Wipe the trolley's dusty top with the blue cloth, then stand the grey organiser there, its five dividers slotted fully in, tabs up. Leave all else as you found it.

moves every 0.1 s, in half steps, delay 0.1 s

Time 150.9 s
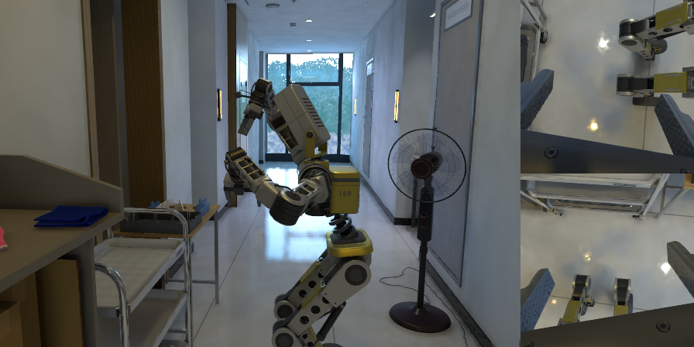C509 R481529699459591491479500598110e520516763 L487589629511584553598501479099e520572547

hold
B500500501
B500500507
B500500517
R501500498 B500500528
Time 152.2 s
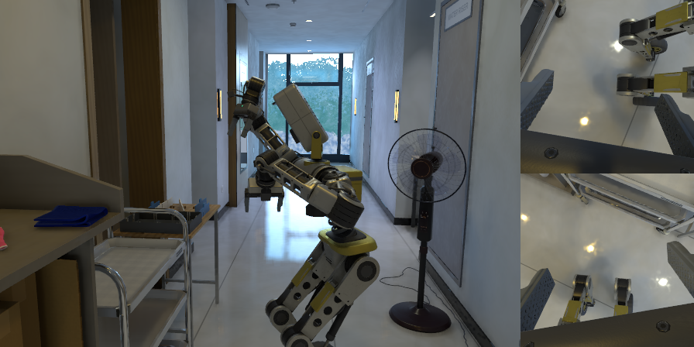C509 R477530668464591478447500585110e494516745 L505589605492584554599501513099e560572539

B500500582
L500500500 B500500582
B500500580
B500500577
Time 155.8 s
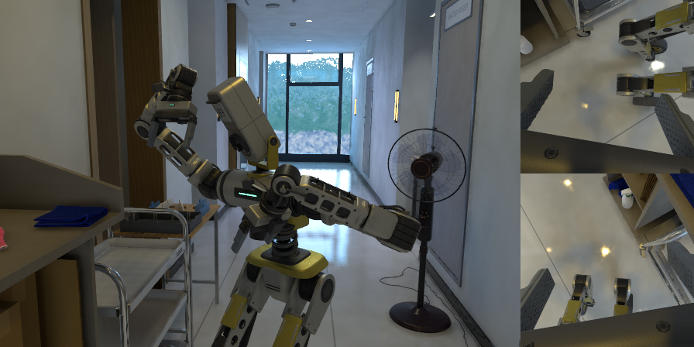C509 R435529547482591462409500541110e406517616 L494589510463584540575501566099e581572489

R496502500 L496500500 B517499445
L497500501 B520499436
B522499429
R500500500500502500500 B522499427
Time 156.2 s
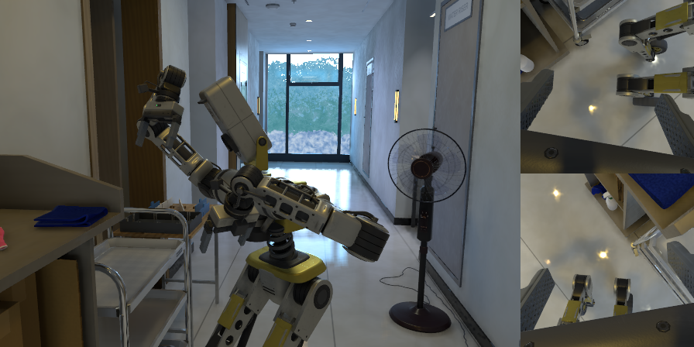C509 R422530555476591465417500556110e405517627 L474589509471584546585501553099e559573474

R500500500 B521498429
B519498435
B516499444
B513500455
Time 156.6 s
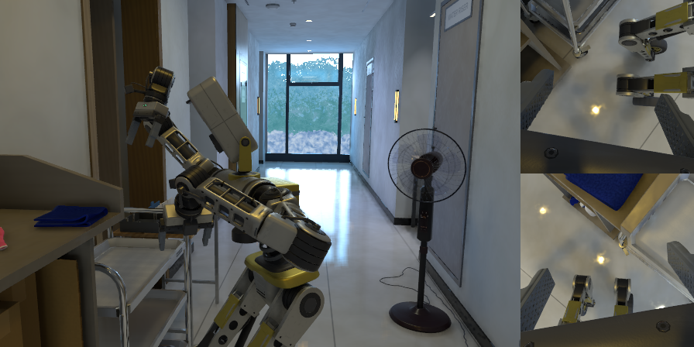C509 R409530568469591471431500572110e407517642 L450589512481584551594500534099e525573461

B509500469
R501500498 B505500485
R501500498500498500500 L503500499
hold
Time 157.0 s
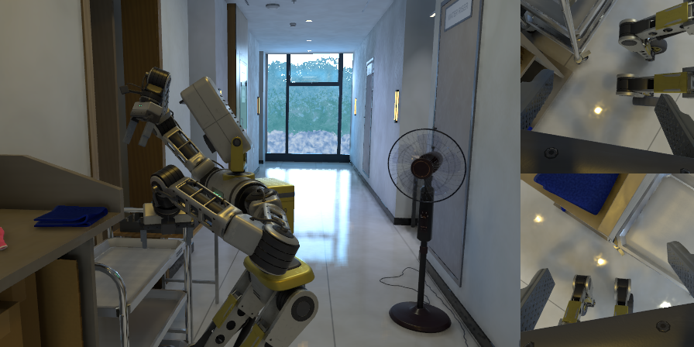C509 R404530573467591473437500577110e409517648 L441589514485584552596500527099e508573456

hold
hold
hold
R493504487500508500463
R484508471500518500500
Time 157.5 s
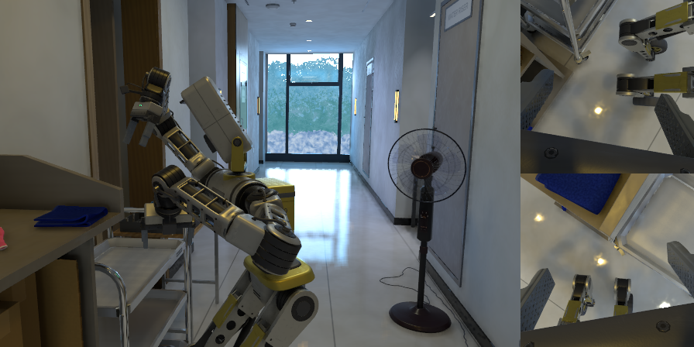C509 R404530573468591473436500577110e409517648 L442589514485584552596501527099e509572456

R477514448500532500500
R469520432500542500500
R463530422500546500500
R459538417500546500500
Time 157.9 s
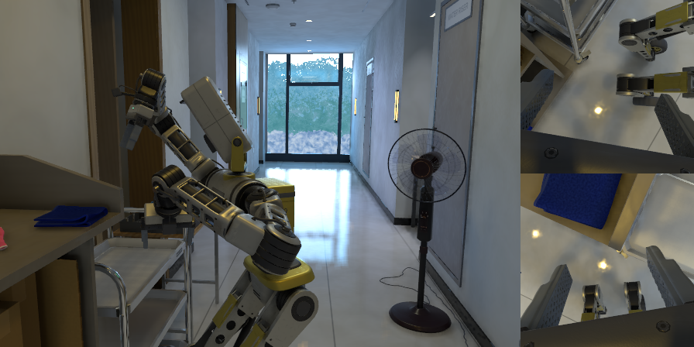C509 R400532563463591481454500589073e410514638 L441589514485584552596501527099e509572456

R461544418499542502500
R465548423499538502500e512506413
R467552431499532502500
R472550439499528502500
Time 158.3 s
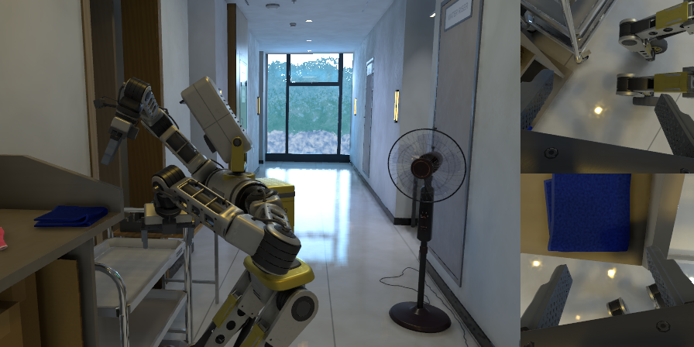C509 R392542546459591494484499599073e411514618 L441589514485584552596501527099e509573456

R478540453500520500500
R485526469500512500500
R493514484497506501500
hold
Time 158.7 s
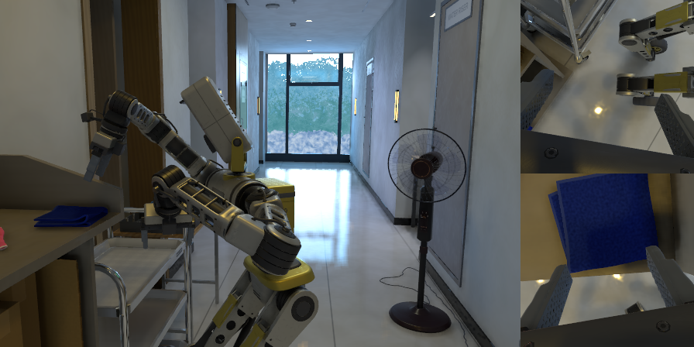C509 R387550535458591501500499600073e413518605 L441589514485584552596501527099e509573456

hold
hold
R488512500
R473530503
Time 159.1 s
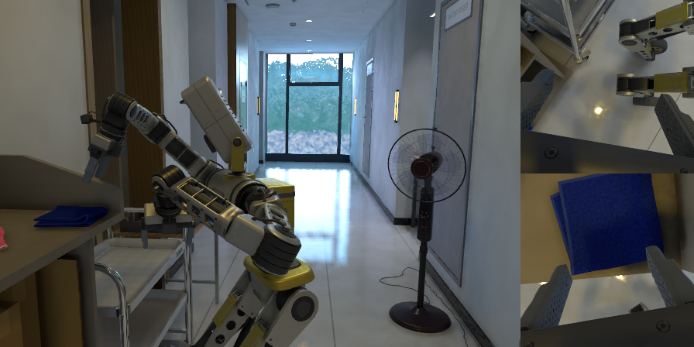C509 R386551535458591500501500600073e412518605 L441589514485584552596501527099e509573456

R451552505500502500500
R440566505e470526508
R438570504500502500500
R447564505
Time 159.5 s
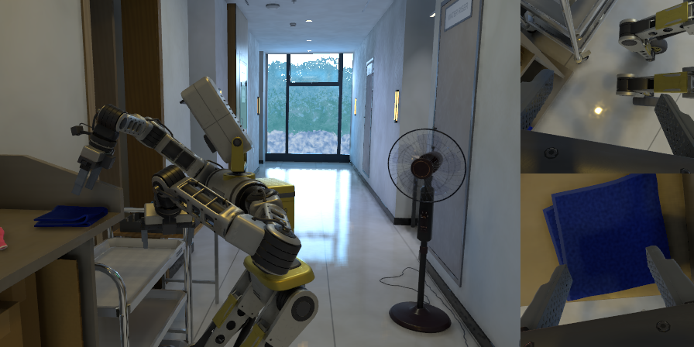C509 R377561535458591500502500600073e407523606 L441589514485584552596501527099e509572456

R464556503
R483548502
R496540500
R501536498
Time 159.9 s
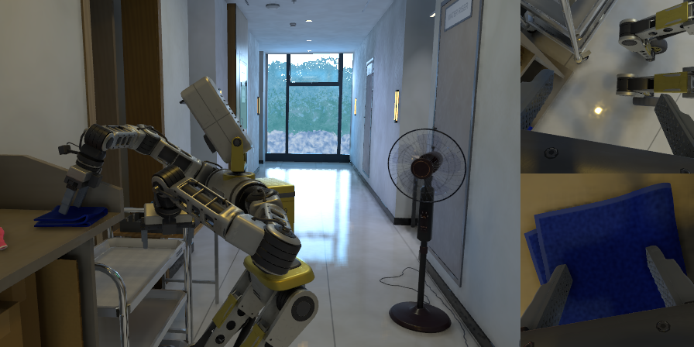C509 R369573536458591501502500600073e402529607 L441589514485584552596501527099e509572456

R500522500
hold
hold
hold
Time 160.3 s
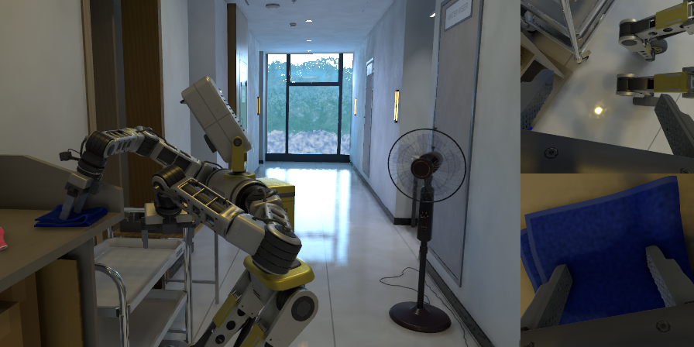C509 R369576536457590500502501600073e401530608 L442589514485584552596501527099e509572456

R500512500502500497490
R500510500502500497490
R500510500501502498490
R500510500501502498490
R500510500501500498490
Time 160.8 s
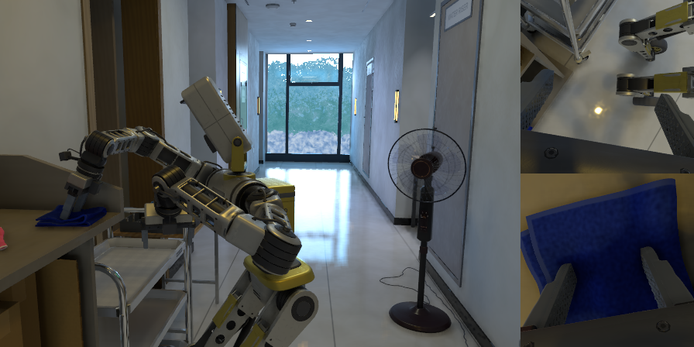C509 R369576536457590501503501600054e401530607 L442589514485584552596501527099e509572456

R500510500501500498490
R500510500501500498490
R500510500501500498490
hold
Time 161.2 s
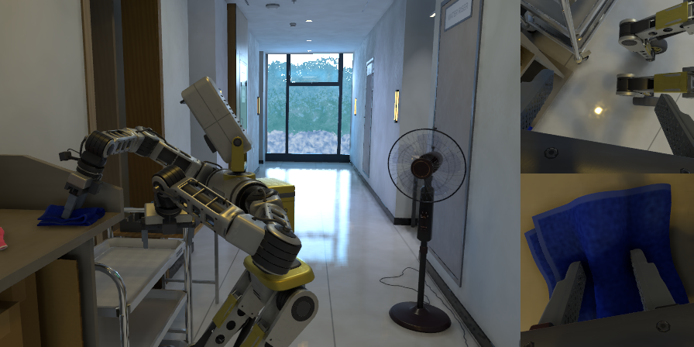C509 R369576536457590501503501600045e401530607 L442589514485584552596501527099e509572456

R500510500501500498490
R500510500501500498490
R500510500503500499490
R500510500503500499490
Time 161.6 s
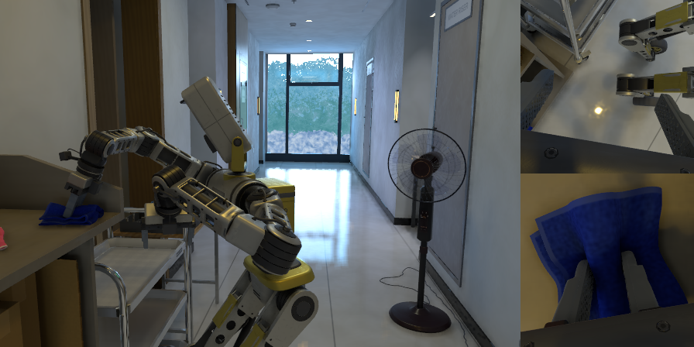C509 R369576536457590500503501600029e401530607 L442589514485584552596501527099e509572456

hold
hold
R499512502501500498490
R499512502501500498490
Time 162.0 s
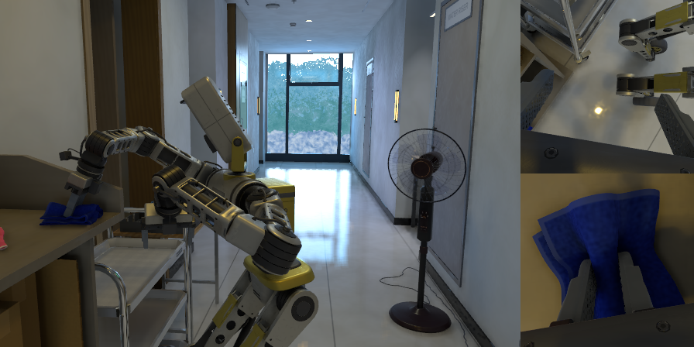C509 R369576536457590501503500600020e401530607 L442589514485584552596501527099e509572456

R499512502501500498490
R500512500502500497490
R500512500502500497490
R500512500501500498491
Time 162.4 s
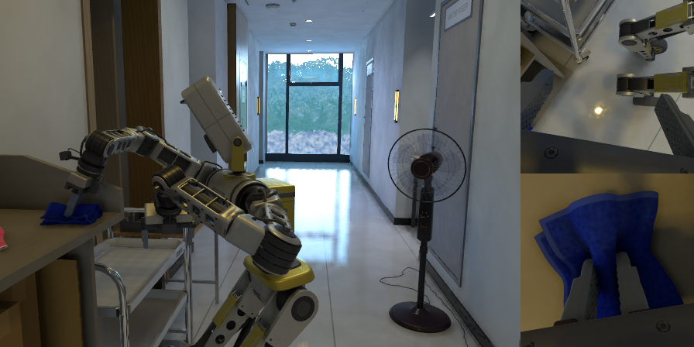C509 R369576536457590501503501600018e401530607 L442589514485584552596501527099e509572456

R499512502501500498491
R499512502501500498491
hold
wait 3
R500494500
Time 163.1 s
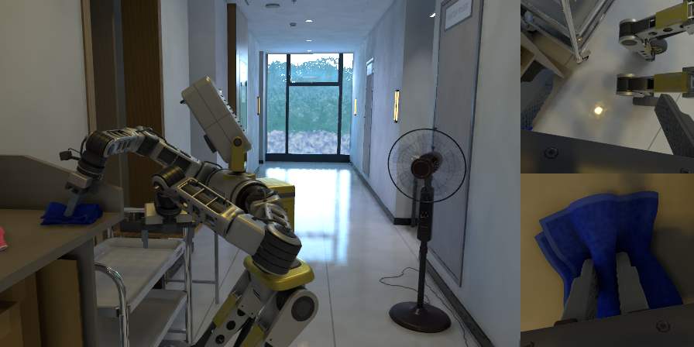C509 R369576536456590500502501600018e401530608 L442589514485584552596501527099e509572456

R502470501e512486495
R503438502e521474496
R512410502499498502500e528464495
R535398508500496504500
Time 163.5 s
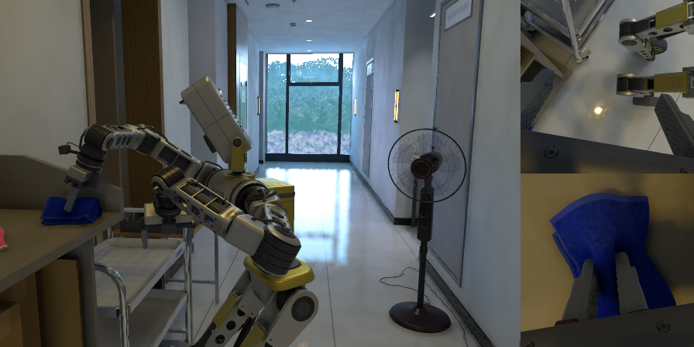C509 R369569536457590501502500600017e403527607 L441589514485584552596500527099e509573456

R555396517501494507500
R569404532501494510500
R572418552501494510500e531448554
R557444582501496507500e517458585
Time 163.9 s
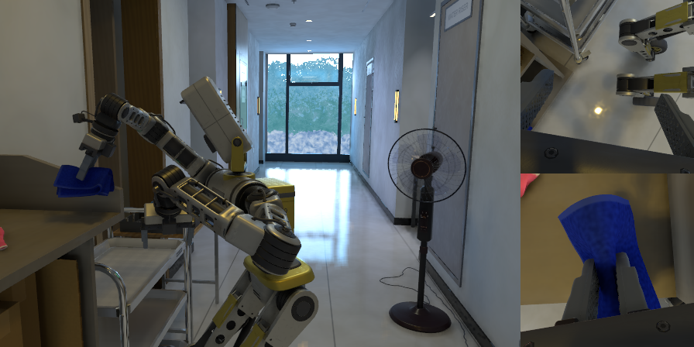C509 R378550539454589499499500600017e410518610 L441589514485584552596501527099e509572456

R540468609500498504500e503476609
R525490624e494494621
R518498627502500501500e493506622
R513504629501500503500e496516622
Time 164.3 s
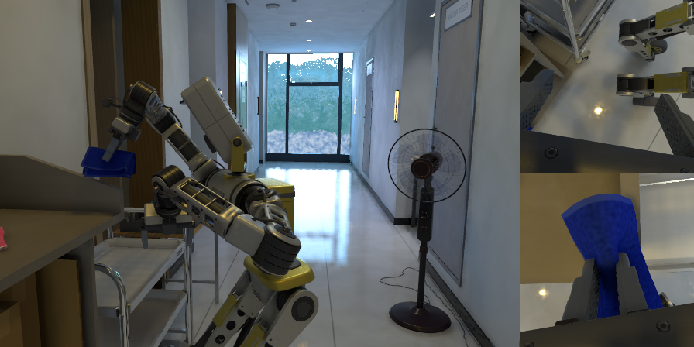C509 R390540561449586498496500600017e412512632 L441589514485584552596500527099e509573456

R506510627e500528622
R491532619501502498500e496544613
R472556603e490558600
R447580574501504494500e481564574
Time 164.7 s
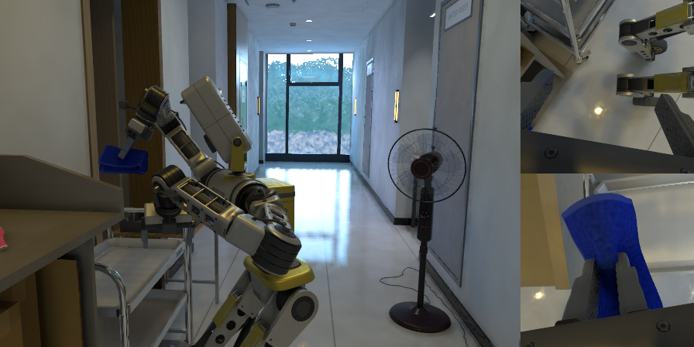C509 R391542587447585497496501600017e412517657 L442589514485584552596501527099e509573456

R433594545501504494500
R426602525501504494500
R425602520501504494500
R424602517499506493500
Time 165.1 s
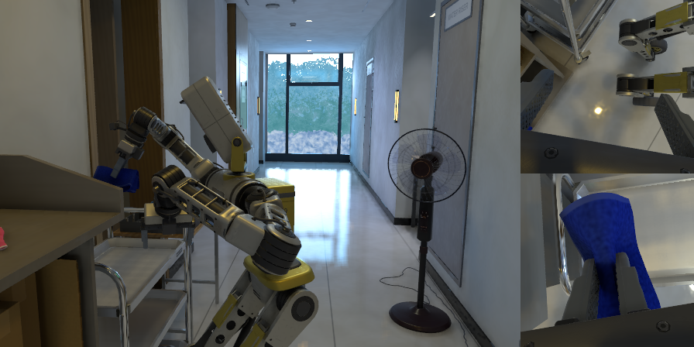C509 R378561599451587499499500600017e407531669 L441589514485584552596501527099e509572456

R424602517498506495500e482548515
R424602517500504496500e485542510
R424602517500504496500e484540505
R424602517498506495500
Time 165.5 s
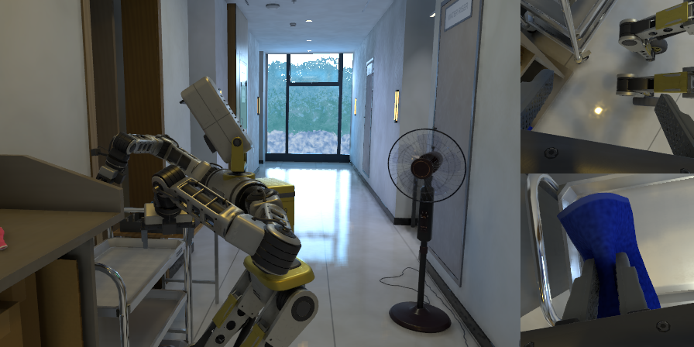C509 R362583603455589501502500600017e403541672 L441589514485584552596501527099e509573456

R424602517498506495500
R425604515500504496500
R426604509500504496500
R432606499e473532466
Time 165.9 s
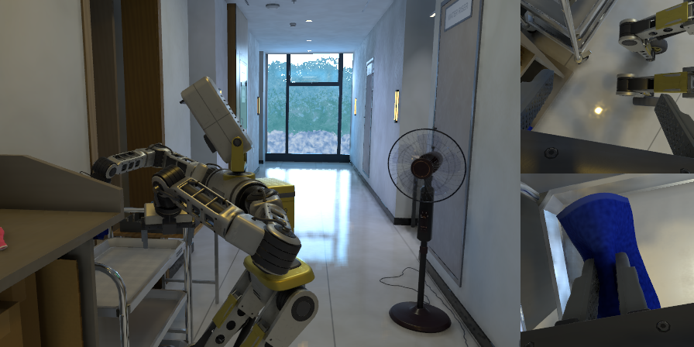C509 R348602606459591502505500600017e398550670 L441589514485584552596501527099e509572456

R438606488499500502500e471534458
R444604478498498503500e470536451
R449604472500496504500
R454604463500496504500
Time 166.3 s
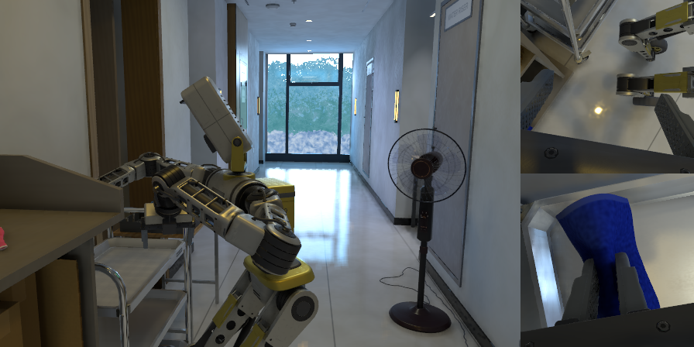C509 R332628604460592502505500600017e392558662 L441589514485584552596501527099e509572456

R459600459499496506500
R467588461499494506500
R474572465500494504500e487540442
R484558468
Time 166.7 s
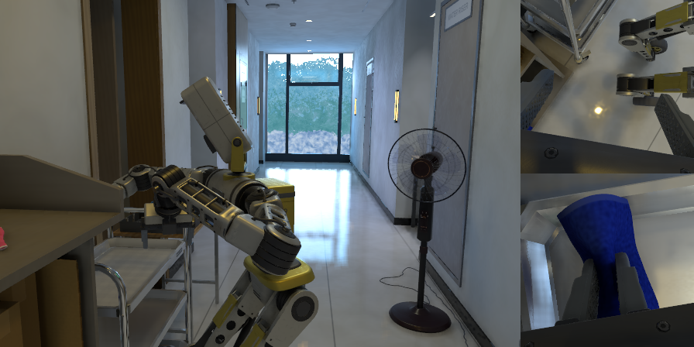C509 R324649597457590501501499600017e387569649 L441589514485584552596501527099e509573456

R492548470499496502500
R496542475
R497536477
R499522486500498500500
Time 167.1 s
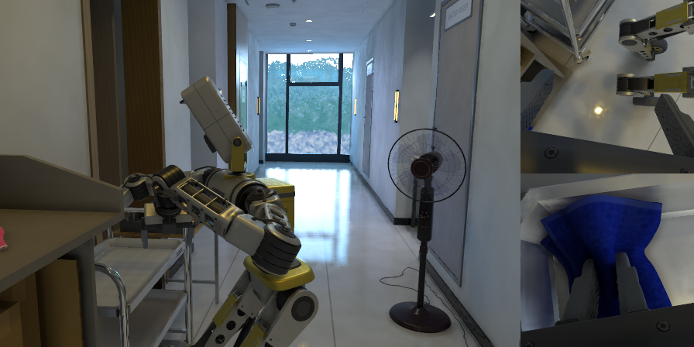C509 R322660592457590500498500600017e386576640 L441589514485584552596501527099e509572456

hold
hold
hold
hold
R505508528498504499500
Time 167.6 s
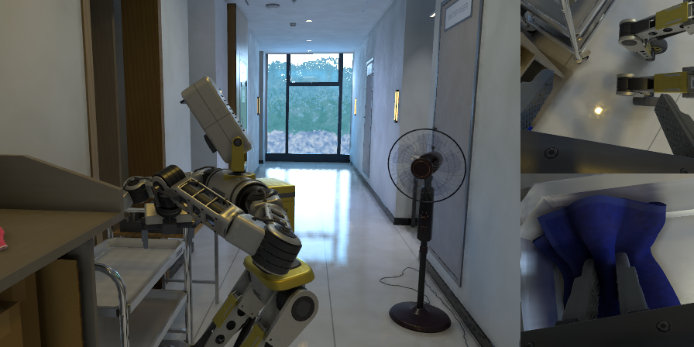C509 R321662589456590499498499600017e386578638 L442589514485584552596501527099e509572456

R509508562498508499500
R510508604501514498500e510486572
R512508633501518498500e517484588
R517508658501522498500e529486603
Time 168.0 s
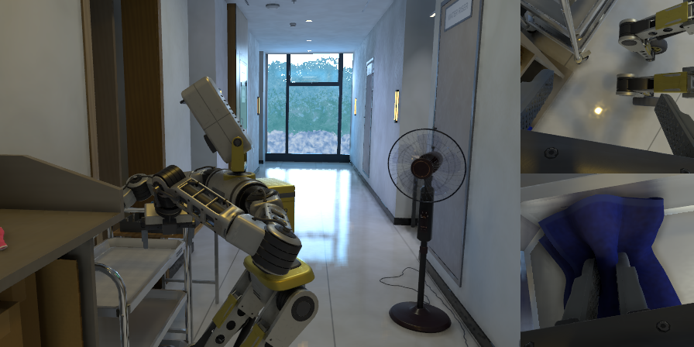C509 R322662600455589501503500600017e387576647 L442589514485584552596501527099e509572456

R520508674501526498500e539492607
R521508679501528498500e552502607
R520510681501528498500
R520508681501528498500
